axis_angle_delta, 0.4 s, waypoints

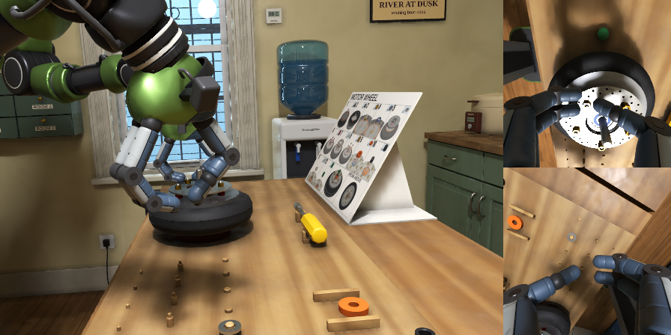R 445 -382 169, 0 0 -100, -85 -52 0, 16, tips 0 -17 130, 12 16 131, -12 16 131. L 420 29 108, 0 0 -100, 100 -7 0, 14, tips 0 16 129, 12 -15 130, -12 -15 131. Base. Camera 486 -800 284, 7 98 -18, 100 -8 -4

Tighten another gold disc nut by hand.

right position: 0.0 0.0 0.0; gripper: 1.6; thumb: 0.0 0.1 0.0; index: 0.0 0.0 0.0; middle: 0.0 0.0 0.0
left position: -0.3 -0.1 0.0; rotation: 0.00 0.00 1.00 31.4; gripper: 1.4; thumb: 0.0 0.0 0.0; index: 0.0 0.1 0.0; middle: 0.0 0.0 0.0
base: 0.0 0.0 0.0
